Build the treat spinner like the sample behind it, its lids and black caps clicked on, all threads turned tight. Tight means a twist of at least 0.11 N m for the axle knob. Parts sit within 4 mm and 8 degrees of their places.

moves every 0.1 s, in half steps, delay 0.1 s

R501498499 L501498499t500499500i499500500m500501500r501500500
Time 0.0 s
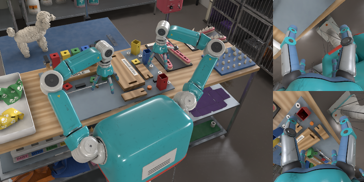C543 R546739569500600500418500443126t500427623i572500623m500572623r428500623e614699547 L473739516500600499582500557126t500573623i573500623m500427623r427500623e422697466

R501498499500494500500 L497500500500496500500t500491500i491500500m500509500r509500500
R501500501500486500500 L491504502500492500500t500488500i488500500m500512500r512500500
R503500506500472500500 L478510506501484501500t500489500i489500500m500511500r511500500
R505502512500456500500 L465518513503474500500t500492500i489500500m500511500r511500500
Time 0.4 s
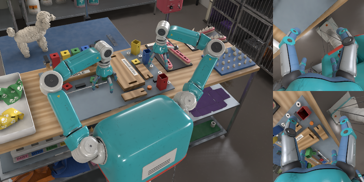C543 R546739570500600500423500437126t500427623i572500623m500572623r428500623e613699547 L472740516500600500580500560112t500563623i563500624m500437624r437500624e422697466

R508506515500440500500 L454524518503464500500t500494500i489500500m500511500r511500500
R508508517500426500500 L445530520503456500500t500495500i489500500m500511500r511500500
R508508517500420500500 L442532523504452502500t500495500i489500500m500511500r511500500
R508506517500420500500 L439532523504452502500t500494500i489500500m500511500r511500500
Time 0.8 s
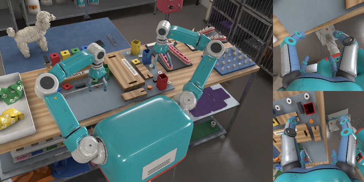C543 R547741574500600500468500405126t500427623i572500623m500572623r428500623e614702549 L460747521499600502555499583090t500554624i549500624m500451624r451500623e416700464

R509506519501418501500e501504501 L439532523503452500500t500492500i489500500m500511500r511500500
R508508520501418501500 L442532523503454500500t500491500i488500500m500512500r512500500
R508508517500420500500 L442532523506454500500t500491500i488500500m500512500r512500500
R508508517500420500500 L439532523506452500500t500491500i489500500m500508500r511500500
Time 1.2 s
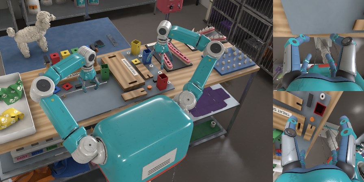C543 R549743578500600500528500404126t500427623i572500623m500572623r428500623e614704549 L446755526498600504522496597066t500544624i536500624m500464624r464500624e411704462

R509508519500418500500 L439534523504452499500t500488500i494500500m500506500r506500500
R509508519500418500500 L442532523504454499500t500488500i496500500m500504500r504500500
R509508519500418500500 L442532523504454499500t500494498i491500497m500510497r509500497
R509508519501418501500e500504503 L439532523504452499500t500485495i476500490m500525490r524500490
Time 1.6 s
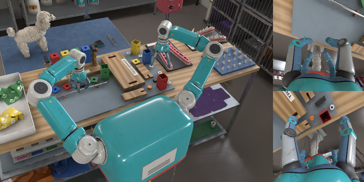C543 R550746583500600500578500438126t500427623i572500623m500572623r428500623e614706551 L433763532497600506486494599046t500531623i528500623m500472623r472500623e408708461

R506506519501418501500e500500500 L439532523504452499500t500497500i501500500m500499500r499500500
R508506517500420500500 L442532523504454499500m500493502
R508508517500420500500 L442532523506454497500
R508508520500418500500 L442534523506452497500
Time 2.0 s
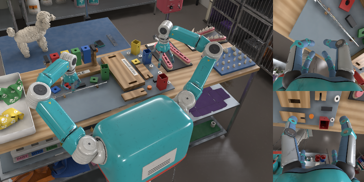C543 R552748587500600500600500494126t500427623i572500623m500572623r428500623e614707551 L420771537496600508452491587041t500528623i526500623m500474622r474500623e406713462

R508506520500418500500 L441532521506452497500t500501500
R509506519500418500500 L441532521506454497500
R508508517500418500500 L441532524506454497500
R508508517500418500500 L441532524506454497500
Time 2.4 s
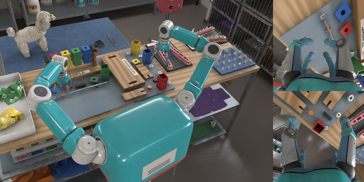C543 R553750592500600500585500553126t500427623i572500623m500572623r428500623e614709553 L406779542495599510424490564043t500529623i528500623m500472623r471500623e406719465

R508508517501424501500e499502501 L442534523506454497500
R508506515501434501500 L445534520506456497500
R507502510500450500500 L453534516506462497500
R504500504500468500500 L464530514504472499500
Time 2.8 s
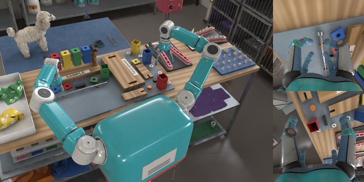C543 R555752595500600500550500587126t500427623i572500623m500572623r428500623e613710553 L394787547494599512407490536043t500529623i529500623m500472623r471500623e407727469

R501500501500484500500 L477524507501482499500
R503498500500494500500 L491516502501490499500
R501496499 L497508500
hold
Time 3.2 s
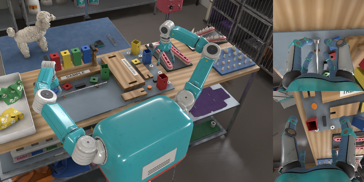C543 R555752596500600500543500590126t500427623i572500623m500572623r428500623e613711554 L391791548494599512404490527043t500529623i529500623m500472623r471500623e408730471

hold
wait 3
R502496496 L503494497
R502494496
L501494499
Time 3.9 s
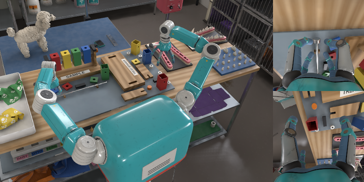C543 R555752595500600500543500590126t500427623i572500623m500572623r428500623e613710553 L391791548493599513404490527043t500529623i529500623m500472623r471500623e408730471

hold
L501496499
R501498499 L501498499
L500504497
L500514497
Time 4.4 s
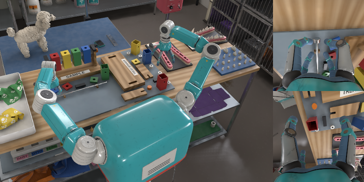C543 R555752596500600500543500590126t500427623i572500623m500572623r428500623e613710553 L391792548493599513404490527043t500529623i529500623m500472623r471500623e408730471

L499528499499500501500
L500540500
L500538500
L500530500500500500500
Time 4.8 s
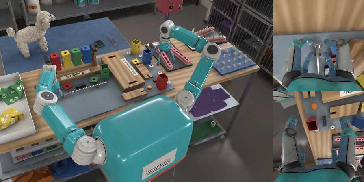C543 R555752596500600500543500590126t500427623i572500623m500572623r428500623e613710553 L391799548493599512404490528043t500529623i529500623m500472623r471500623e408734472

L500520497
L501510499
L501502499
hold
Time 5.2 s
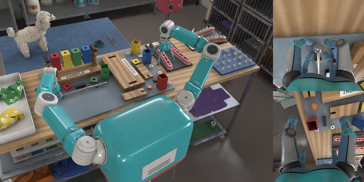C543 R555752596500600500543500590126t500427623i572500623m500572623r428500623e613710554 L391803548493599512404490528043t500529623i529500623m500472623r471500623e409736472

hold
Lt500497500i497500500m500502500r503500500
Lt500495500i495500500m500504500r505500500
hold
Lt500495500i495500500m500504500r505500500
Lt500495500i495500500m500504500r505500500
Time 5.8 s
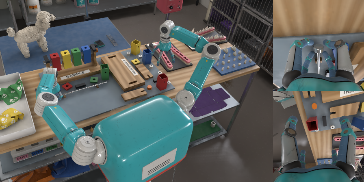C543 R555752596500600500543500590126t500427623i572500623m500572623r428500623e613710554 L391803548493599512404490528036t500524623i524500623m500475623r476500623e409736472

Lt500495500i495500500m500504500r505500500
Lt500495500i495500500m500504500r505500500
Lt500495500i495500500m500504500r505500500
Lt500497500i495500500m500504500r505500500
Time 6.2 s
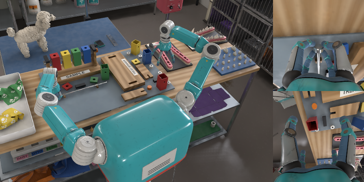C543 R555752596500600500543500590126t500427623i572500623m500572623r428500623e613710553 L391803548493599512404490528026t500518623i519500623m500479623r481500623e409736472

Lt500501500i495500500m500504500r505500500
Li499500500m500502501r500500499
Lt500487493i482500490m500516492r518500490
Lt500474484i466500474m500532476r534500474
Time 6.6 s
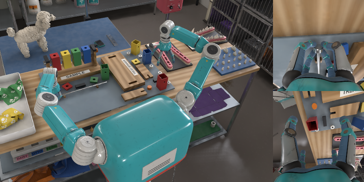C543 R555752596500600500543500590126t500427623i572500623m500572623r428500623e613710553 L391803548493599512404490528023t500518623i517500624m500482624r483500624e409736472

Lt500467474i458500458m500541460r542500459
Lt500469475i460500460m500539462r541500460
L501496499500500497500t500474481i464500469m500535471r537500468
L499494499503502494500t500478486i469500477m500529479r532500477
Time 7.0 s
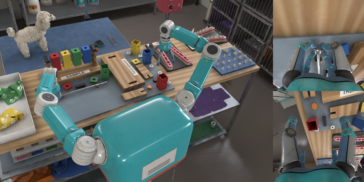C543 R555752596500600500543500590126t500427623i572500623m500572623r428500623e613710553 L391803548493599512404490528016t500514621i514500622m500485621r485500622e409737472

L499494499505502490500r532500476
L500492497508502485500
L500492497509502483500
L497492497511502485500
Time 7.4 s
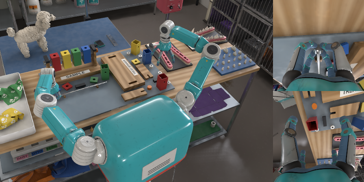C543 R555752596500600500543500590126t500427623i572500623m500572623r428500623e613710554 L391803548502599516404497529016t500514621i514500622m500484622r485500622e406738470

L497492497508502488500
L500492497505502490500t500476483i466500472m500534472r537500469
L501494499t500477485i468499475m500533474r536499471
Lt500475482i464499470m500536470r538499466
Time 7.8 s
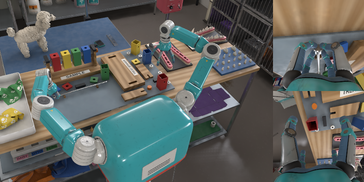C543 R555752596500600500543500590126t500427623i572500623m500572623r428500623e613710554 L390802548509598520405503530016t500513621i514500622m500484622r485500623e405739468

Lt500472479i462499465m500538465r541499461
Lt500471477i461499462m500540462r542499458
L501494499i461499462
L501488499i461499463r541499459
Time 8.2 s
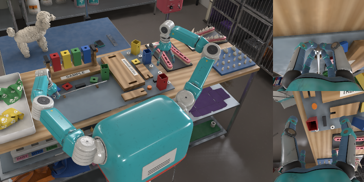C543 R555752596500600500543500590126t500427623i572500623m500572623r428500623e613710554 L390802548509598520405503530015t500513621i514500622m500484622r485500623e405739469

L501480499t500472478i461499463m500539463r541499459
L502464496
L504450496
L516446491502498496500e492462485
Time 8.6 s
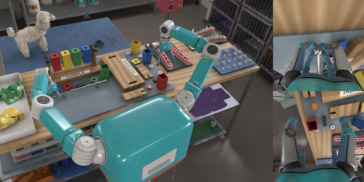C543 R555752596500600500543500590126t500427623i572500623m500572623r428500623e613710554 L390797548509598520405503530015t500513621i514500622m500484622r485500622e404735468

L529450484502498493500
L544460474502496493500
L558474466500494492500i461499463r541499458
L567480464502494490500i461499463r541499458
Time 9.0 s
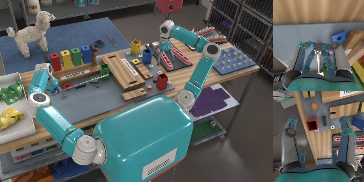C543 R555752596500600500543500590126t500427623i572500623m500572623r428500623e613710553 L398788544512597520404506528015t500513621i514500622m500484622r485500622e400727461

L571482462502494490500i461499463m499539463r541499458
L575482461502494490500i461498463m499539463r541499458
L575484461501494489500i461498463m499539463r541499458
L573484461499494490500t500472479i461498463m499539463r541498458
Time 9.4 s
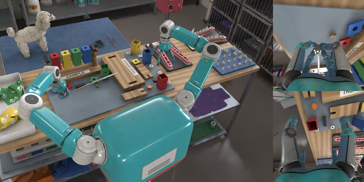C543 R555752596500600500543500590126t500427623i572500623m500572623r428500623e613710554 L412786537516596522403510523015t500513621i514500622m500484622r485500622e397722455

L571484462499494490500i461498463m499539463r541498458
L573484461501494489500i461498464m499539463r541498458
L573484461502496490500i461498464m499539463r541498458
L573484461502496490500i461498464m499539463r541498458
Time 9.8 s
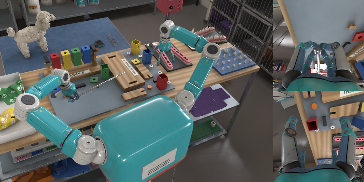C543 R555752596500600500543500590126t500427623i572500623m500572623r428500623e613710554 L430783528521595522403518518015t500513621i514500622m500484622r485500622e396717449

L574484462499494490500i461498464m499539463r541498458
L567484466499494490500i461498464m499539463r541498458
L557486470500496492500i461498464m499539463r541498458
L541488476502496493500i461498464m499539463r541498457e506486497
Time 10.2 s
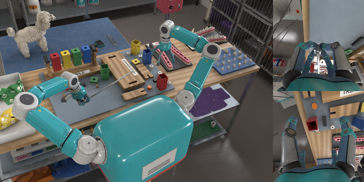C543 R555752596500600500543500590126t500427623i572500623m500572623r428500623e613710554 L445780521526594522404523514015t500513621i514500622m500484622r485500622e396713448

L526492484i461498464m499539463r541498457e504486496
L512496492500500497500i461498464m499539463r541498457e503496500
L504496496i461498464m499539463r541498457e500502500
Li461498464m499539462r541498457
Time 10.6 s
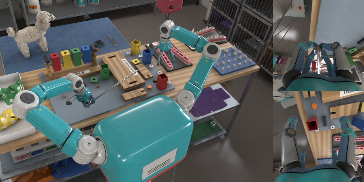C543 R555752596500600500543500590126t500427623i572500623m500572623r428500623e613710553 L450779518527594522404525513015t500513621i514500622m500484622r485500622e397711448

Li461498464m499539463r541498457
R501498499t500503500i497500500m500497500r503500500 Li461498464m499539463r541498457
R501508504t500512500i489500500m500489500r511500500 Li461497464m499539462r541498456
R504524513500502500500i488500500m500488500r512500500 Li461497464m499539462r541498456
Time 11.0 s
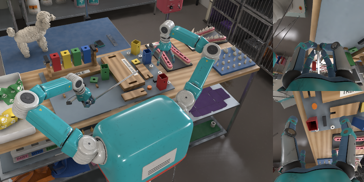C543 R555752596500600500543500590126t500429623i570500624m500570624r430500624e613711554 L450779518527594522404525513015t500513621i514500622m500484622r485500622e397711447

R504548529500504500500t500510499i489500499m500489499r511500499 Li461497464m499539462r541498456
R506574543500504500500t500507499i490500499m500490499r510500499 Li461497464m499539462r541498456
R509594554500506500500t500506500i489500500m500489500r511500500 Li461497464m499539462r541498456
R510608564500508500500t500505500i488500500m500488500r512500500 Lt500473480i461497464m499539462r541498456
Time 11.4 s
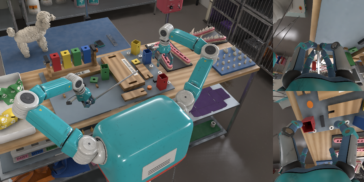C543 R556765603500600500546500589099t500443623i556500623m500555623r444500623e611715557 L450779518527594522404525513015t500513621i514500622m500484622r485500622e397711447

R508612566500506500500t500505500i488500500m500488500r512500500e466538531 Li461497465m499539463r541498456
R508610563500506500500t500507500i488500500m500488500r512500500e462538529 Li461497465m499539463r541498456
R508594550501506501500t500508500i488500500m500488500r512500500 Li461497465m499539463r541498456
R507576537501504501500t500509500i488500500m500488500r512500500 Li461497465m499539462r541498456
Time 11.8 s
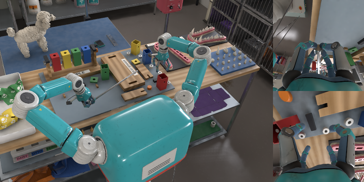C543 R557790617500600499551501586078t500450623i542500623m500542623r458500623e603724564 L450779518527594522404525513015t500513621i514500622m500484622r485500622e397711447

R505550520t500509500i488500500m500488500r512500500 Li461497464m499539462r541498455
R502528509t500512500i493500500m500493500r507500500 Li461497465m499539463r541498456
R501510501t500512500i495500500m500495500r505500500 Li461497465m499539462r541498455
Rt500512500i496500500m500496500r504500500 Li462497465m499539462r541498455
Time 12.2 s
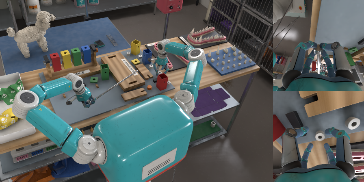C543 R558800622500600499551501586057t500460623i531500623m500531623r469500623e601728566 L450779518527594522404525513015t500513621i514500622m500484622r485500622e397711448

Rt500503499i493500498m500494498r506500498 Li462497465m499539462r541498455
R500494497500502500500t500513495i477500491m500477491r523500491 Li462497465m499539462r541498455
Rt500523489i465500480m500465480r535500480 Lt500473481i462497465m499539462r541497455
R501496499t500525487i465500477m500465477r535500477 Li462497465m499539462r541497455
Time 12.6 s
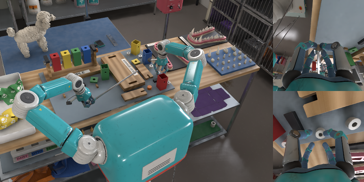C543 R558800622500600499552501585027t500475620i517500619m500516619r484500619e600728566 L450779518527594522404525513015t500513621i514500622m500484622r485500622e397711448

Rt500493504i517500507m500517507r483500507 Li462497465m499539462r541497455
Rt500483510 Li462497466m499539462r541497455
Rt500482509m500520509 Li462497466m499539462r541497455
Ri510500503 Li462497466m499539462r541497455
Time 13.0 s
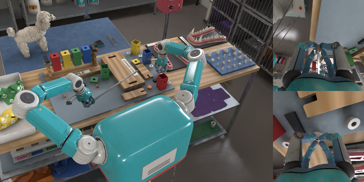C543 R558800622500600499552501585031t500476622i520500621m500520621r480500621e600728566 L450779518527594522404525513015t500513621i514500622m500484622r485500622e397711448

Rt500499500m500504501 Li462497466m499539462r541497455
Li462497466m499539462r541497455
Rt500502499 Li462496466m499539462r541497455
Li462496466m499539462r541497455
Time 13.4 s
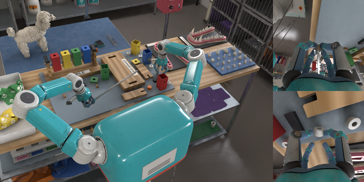C543 R558800622500600499552501585041t500473623i526500623m500527623r474500623e600728566 L450779518527594522404525513015t500513621i514500622m500484622r485500622e397711448

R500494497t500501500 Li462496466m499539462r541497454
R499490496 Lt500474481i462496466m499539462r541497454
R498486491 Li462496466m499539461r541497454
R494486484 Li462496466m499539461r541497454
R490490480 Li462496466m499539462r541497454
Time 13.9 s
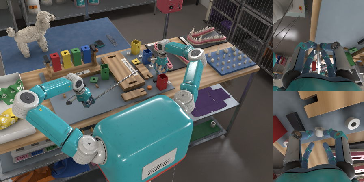C543 R557799621500600499552501585040t500473623i526500623m500527623r474500623e601728565 L450779518527594522404525513016t500513621i514500622m500484622r485500622e397711448

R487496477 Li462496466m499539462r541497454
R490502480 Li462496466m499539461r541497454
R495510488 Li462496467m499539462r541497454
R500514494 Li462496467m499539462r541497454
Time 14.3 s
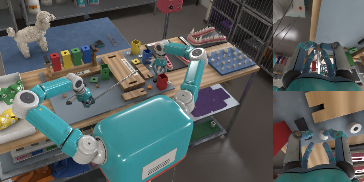C543 R555799617500600499552501585040t500473623i526500623m500527623r474500623e602727565 L450779518527594522404525513016t500513621i514500622m500484622r485500622e397711448

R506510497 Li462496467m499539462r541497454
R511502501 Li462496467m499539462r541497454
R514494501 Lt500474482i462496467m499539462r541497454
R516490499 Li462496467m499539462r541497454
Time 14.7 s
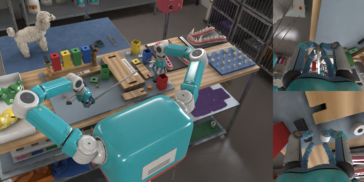C543 R556801617500600499552501585040t500473623i526500623m500527623r474500623e603727564 L450779518527594522404525513016t500513621i514500622m500484622r485500622e397711448

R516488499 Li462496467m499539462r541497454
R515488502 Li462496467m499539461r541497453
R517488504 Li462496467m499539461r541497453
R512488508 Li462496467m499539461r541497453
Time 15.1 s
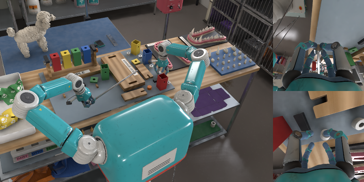C543 R559799617500600499552501585040t500473623i526500623m500527623r474500623e605727563 L450779518527594522404525513016t500513621i514500622m500485622r485500622e397711448

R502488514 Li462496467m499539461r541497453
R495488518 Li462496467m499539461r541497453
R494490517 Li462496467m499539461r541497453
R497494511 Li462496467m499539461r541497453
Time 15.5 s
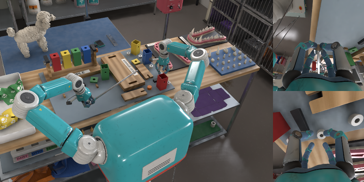C543 R559797621500600499552501585040t500473623i526500623m500527623r474500623e602727565 L450779518527594522404525513016t500513621i514500622m500485622r485500622e397711448

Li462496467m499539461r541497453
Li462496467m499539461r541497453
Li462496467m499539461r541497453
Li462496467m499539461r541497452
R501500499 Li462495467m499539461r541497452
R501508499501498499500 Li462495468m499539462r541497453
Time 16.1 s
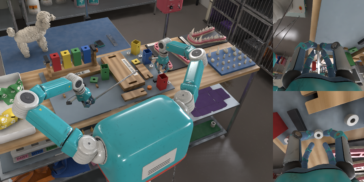C543 R559797622500600499552501585040t500473623i526500623m500527623r474500623e602728565 L450779518527594522404525513016t500513621i514500622m500485622r485500622e397711448

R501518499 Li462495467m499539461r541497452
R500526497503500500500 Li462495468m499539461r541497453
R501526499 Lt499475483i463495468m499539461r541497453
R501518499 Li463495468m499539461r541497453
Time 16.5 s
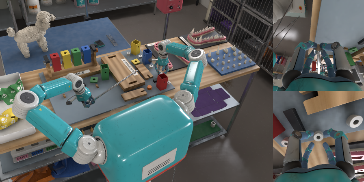C543 R559802622500600500552500586040t500473623i526500623m500527623r474500623e602730565 L450779518527594522404525513016t500513621i514500622m500485622r485500622e397711448

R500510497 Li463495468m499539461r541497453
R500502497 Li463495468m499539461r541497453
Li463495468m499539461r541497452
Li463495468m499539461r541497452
